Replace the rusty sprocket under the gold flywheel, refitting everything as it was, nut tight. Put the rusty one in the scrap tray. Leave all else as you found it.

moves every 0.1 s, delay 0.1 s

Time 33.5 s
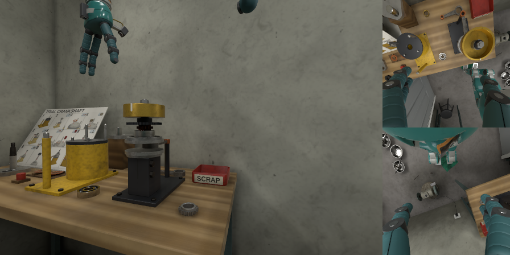C501 R532471274500600499420500559126t500425646i512574647m488574647e597439250 L445460359500600500581500441126t500575645i512426647m488426647e407425299 E537501

hold
B501502504
B504507513
B508513526
B512520538
B515526549
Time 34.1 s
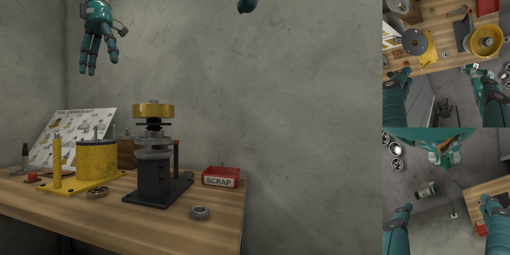C501 R532471274500600500419500559126t500425646i512574647m488574647e597439250 L445460359500600500581500441126t500575645i512426647m488426647e407425300 E537501

B516530558
B518533564
B519536568
B519536569
B519535568
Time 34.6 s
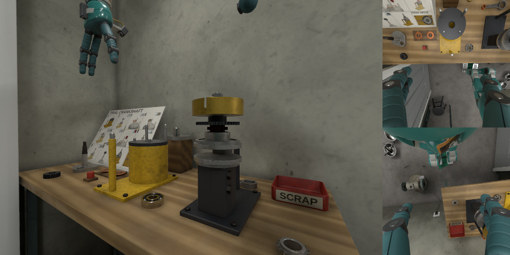C501 R532471274500600499419500559126t500425646i512574647m488574647e597439250 L445460359500600500581499441126t500575645i512426647m488426647e407425299 E537501

B518533562
B516530556
B513524547
B510518537
B507512525
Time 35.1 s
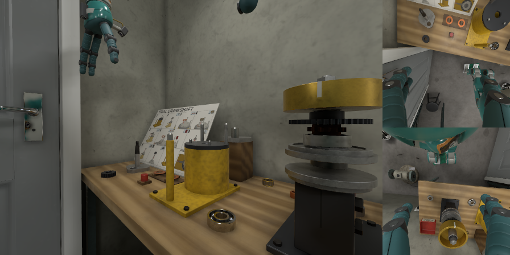C501 R532471274500600499419500559126t500425646i512574647m488574647e597439249 L445461359501600499581499441126t500575645i512426647m488426647e407425299 E537501

B503506511
hold
hold
hold
hold
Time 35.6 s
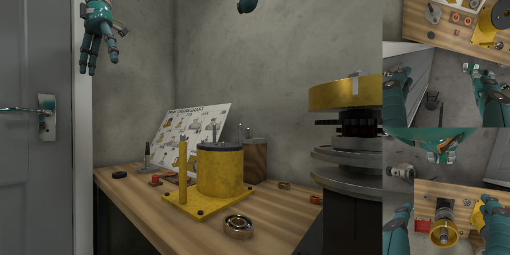C501 R532471274500600500419500559126t500425646i512574647m488574647e597439250 L445460359500600500581500441126t500575645i512426647m488426647e407425300 E537501

hold
E495501
E474504
E443510
E410516
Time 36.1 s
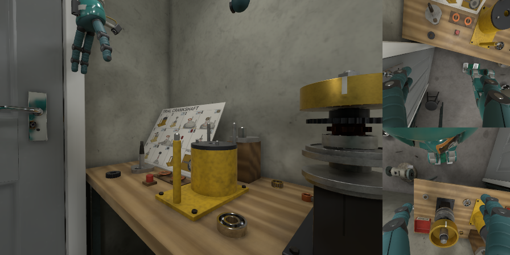C502 R528470276500600499415500552126t500425646i512574647m488574647e594439258 L434460353500600500586500448126t500575645i512426647m488426647e401425290 E532502

E386520
E380521
E391518
E420513
hold
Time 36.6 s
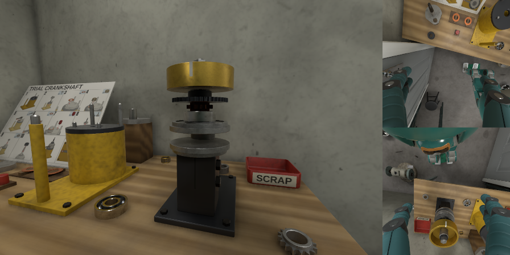C507 R498468280500600499400500497126t500425646i512574647m488574647e564436300 L377458294500600500600500503126t500575645i512426647m488426647e384423223 E499507

hold
hold
hold
hold
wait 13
L500502499500499499500
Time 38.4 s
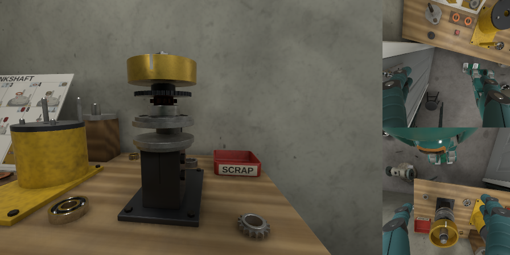C508 R495468279500600499400500491126t500425646i512574647m488574647e559436304 L373458285500600500600500510126t500575645i512426647m488426647e384422215 E495508

L499504499501499498500
L499505499501499497500
L499507499501498497500e493509497
L500508499501497496500e491512497
L500510499501498495500e491513497
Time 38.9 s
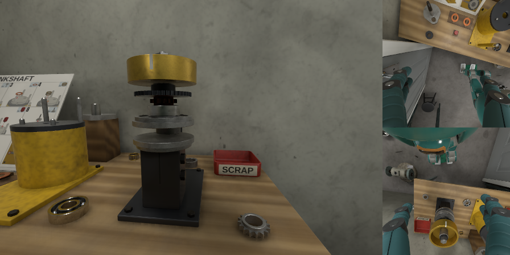C508 R495468279500600499400500491126t500425646i512574647m488574647e559436304 L373460284505600502599495512126t500575645i512426647m488426647e383425214 E495508

L501512500501498495500e490513498
L503513502501498495500e490515499
L506514504501498494500e489517501
L508515505500499493500e489518504
L511514507500500493500e490518506
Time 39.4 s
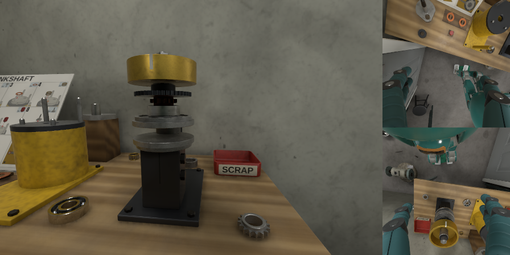C508 R495468279500600499400500491126t500425646i512574647m488574647e559436304 L375467285515599504598485516126t500575645i512426647m488426647e377433213 E495508

L514515509500500494500e490518508
L517514512500501494500e491518511
L521512514500502494500e492516514
L524512514499503495500e494515517
L527508515499504496500e496513519
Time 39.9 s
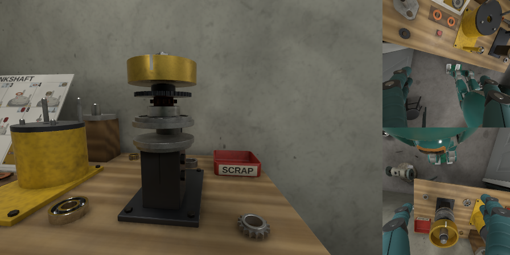C508 R495468279500600499400500491126t500425646i512574647m488574647e559436304 L385474291526596503595473514126t500575645i512426647m488426647e372442218 E495508

L530507515499504497500e497512522
L532503515499505498500e500509522
L533501515499505499500e501504524
L536498514499506500500e504499525
L536496512500506502500e505497524
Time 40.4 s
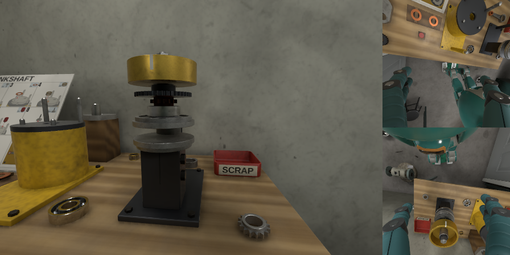C508 R495468279500600499400500491126t500425646i512574647m488574647e559436304 L403476300530595498595470505126t500575645i512426647m488426647e371447233 E495508

L535494509500506503500e507494523
L533493507500505504500e508492522
L531492506500505505500e510489521
L529492504501505506500e510487517
L528491502501504506500e511485516
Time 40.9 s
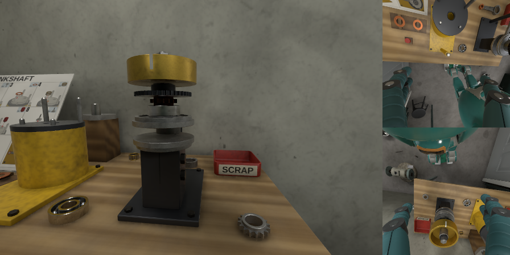C508 R495468279500600499400500491126t500425646i512574647m488574647e559436304 L420472304521598495598479495126t500575645i512426647m488426647e376442244 E495508

L524490501501503506500e511485513
L522491500501503507500e512483511
L519491499502502507500e511485509
L516491498502502506500e510485506
L513493498502501505500e509487505
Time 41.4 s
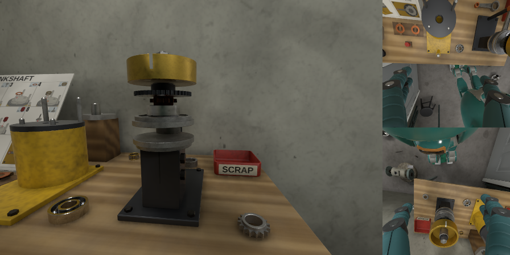C508 R495468279500600499400500491126t500425646i512574647m488574647e559436304 L431468303508600497599491490126t500575645i512426647m488426647e382433250 E495508

L511494498502501505500e508488504
L509495498501501504500e507490503
L507495498501500504500e506491502
L505497499501500503500e505493501
L503498499
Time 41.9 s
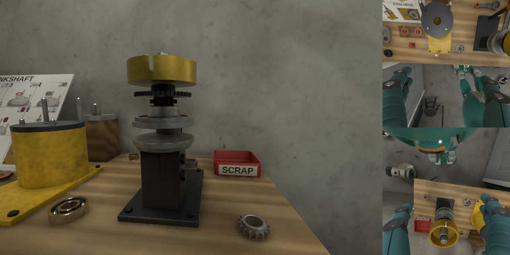C508 R495468279500600499400500491126t500425646i512574647m488574647e559436304 L435465302501600500599499489126t500575645i512426647m488426647e385429251 E495508

hold
L500499500
hold
hold
hold
R500500502500510500500t500508500i500492500m500492500e504493497 Lt500492500i500509500m500509500
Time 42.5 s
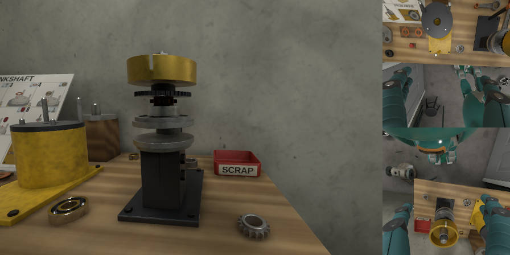C508 R495468279500600499400500491126t500425646i512574647m488574647e559436304 L436465302500600500599500489126t500575645i512426647m488426647e386428251 E495508

R500500506500523500500t500512500i500488500m500488500e511482492 Lt500488500i500512500m500512500
R500500509500538500500t500511500i500489500m500489500e512479490 Lt500489500i500511500m500511500
R500500512500550500500t500509499i500490499m500490499e512484492 Lt500491499i500511499m500511499
R500501513500555500500t500507500i500489500m500489500e510486492 Lt500493500i500511500m500511500
R500501514500556500500t500506500i500489500m500489500e510485491 Lt500494500i500511500m500511500
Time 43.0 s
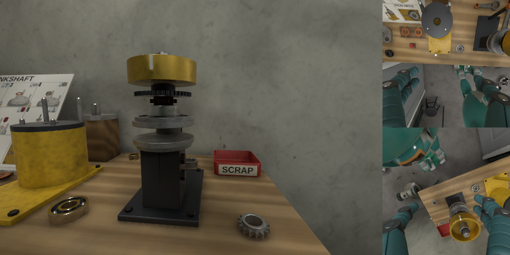C508 R495468284501600499419501559100t500440646i512557647m488557647e564427300 L436465302500600500599500489100t500560646i512443647m488443647e386428251 E495508

R500500514500557501500t500506500i500488500m500488500e509486491 Lt500494500i500512500m500512500
R501500513501557501500t500507500i500489498m500489498e507487492 Lt500493500i500512500m500512500
R501501513501556500500t500507500i500489494m500489494e505488492 Lt500493500i500512500m500512500
R500501513500556500500t500508500i500488488m500488488e503491494 Lt500492500i500512500m500512500
R500501513500556500500t500508499i500488486m500488486e503492494 Lt500491500i500512500m500512500
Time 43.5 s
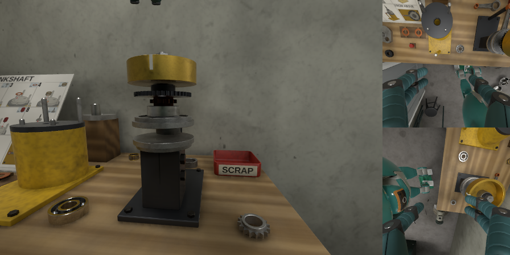C508 R495469290500600500500500600076t500449646i512541643m488541643e567422296 L436465302500600500599500489076t500552646i512458647m488458647e386428251 E495508

R500500513500556500500t500509495i500489489m500489489e502489492 Lt500491500i500505500m500505500
R500500513500556501500t500509491i500490494m500490494e502489491 Lt500491500i500505500m500505500
R500500513501556500500t500510488i500490498m500490498e501489491 Lt500491500i500503500m500503500
R500501514500556500500t500512488i500495500m500495500e500489491 Lt500500499i500501500m500501500
R500501514500557500500t500510492i500495500m500495500e499492494 Lt500490498i500510498m500510498
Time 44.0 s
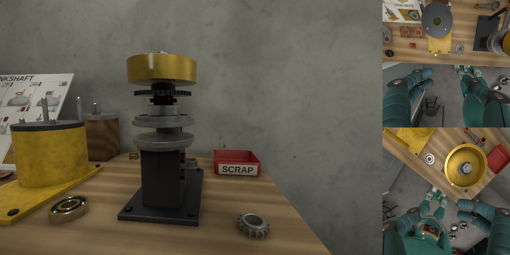C508 R495469297500600500586500550044t500463636i512525631m488525631e568416292 L436465302500600500599500489054t500539646i512468647m488468647e386428251 E495508

R500501513500556500500t500508496e499501501 Lt500497500i500501500m500501500
R500500513501556500500t500506499e499501501 Lt500495500
R500501513501556500500t500505500e499502502 Lt500496500i500501500m500501500
R500500513501556500500t500504500e498499499 Lt500497500i500498500m500498500
R500501513500556501500t500505498i500498499m500498499e498500500
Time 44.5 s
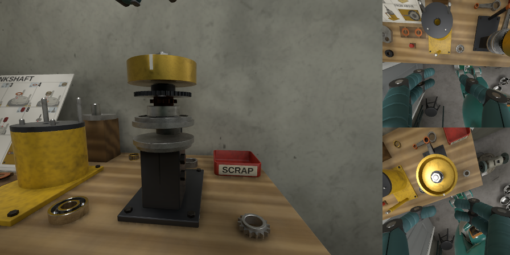C508 R495469304500600500587500451030t500475630i512521631m488521631e568415291 L436465302500600500599500489045t500533645i512471646m488471646e386428251 E495508

R500500513500557501500t500503500i500499500m500499500e498500500
R500500513500557500500t500503499i500497499m500497499e498501501
R500501513500556500500t500500501i500501500m500501500e497501501
R500501514500557500500e497499499
R500501513500557500500e497500500
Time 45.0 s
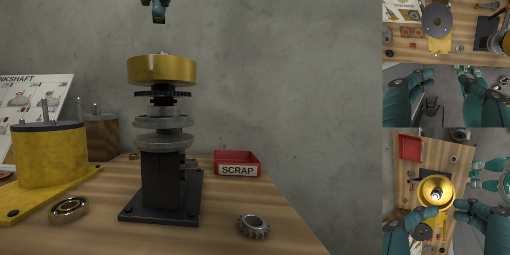C508 R495470312500600499491499400025t500478630i512520630m488520630e566415291 L436465302500600500599500489045t500532645i512469646m488469646e386428251 E495508

R500500512501556501500e496498499
R500501513501554501500e497499499
R500500510500544500500e497502501
R500500507500530500500e498502502
R500500504500516500500e499500500
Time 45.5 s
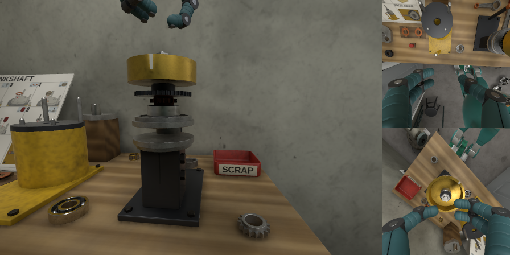C508 R495470318500600500419500441026t500478630i512521630m488521630e564416292 L436465302500600500599500489045t500532645i512469646m488469646e386428251 E495508

hold
hold
hold
R501506499500492500500
R501514498500484500500
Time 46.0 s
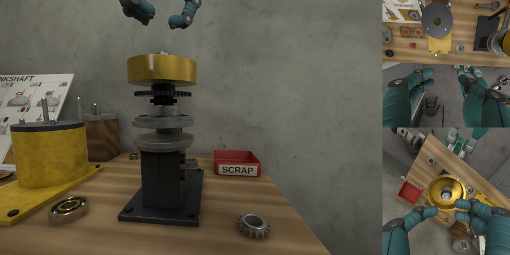C508 R495471318500600500419500442026t500478630i512521630m488521630e564416292 L436465302500600500599500489045t500532645i512469646m488469646e386428251 E495508

R501521498500477500500
R501525498500474500500
R501524498500482500500
R500518499500493500500
R500509500
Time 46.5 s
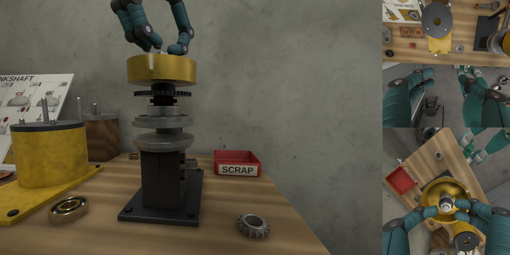C508 R495482317500600500441500419026t500478630i512521630m488521630e566421296 L436465302500600500599500489045t500532645i512469646m488469646e386428251 E495508

hold
R500500500500500500500
hold
Rt500504500i500496501m500496501
Rt500505500
Ri500495500m500495500
Rt500503500i500495500m500495500
Rt500498500i500494500m500494500
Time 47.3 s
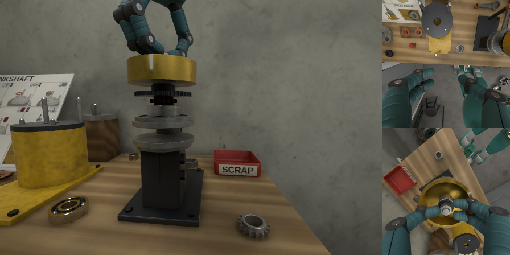C508 R495483317500600500442500419018t500482630i512517631m488517631e566422296 L436465302500600500599500489045t500532645i512469646m488469646e386428251 E495508

Ri500495500m500495500
R499500499i500495500m500495500
Ri500495500m500500499
Ri500495500
Ri500497500
